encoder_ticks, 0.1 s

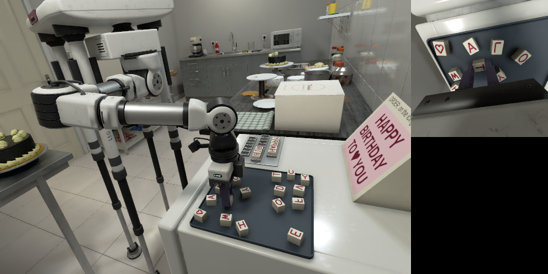R joints 67 95 -97 113 -88 82 -160, 687 -87 28, -1 0 -100, -42 91 0, 25. Torso joints 649. Base. Camera 989 -406 409, -68 60 -42, 70 70 -12
2807,3128,939,3330,1045,2979,232,25,649,0,0,2048

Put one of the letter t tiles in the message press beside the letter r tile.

2806,3147,966,3336,1073,2995,255,19,649,0,0,2048
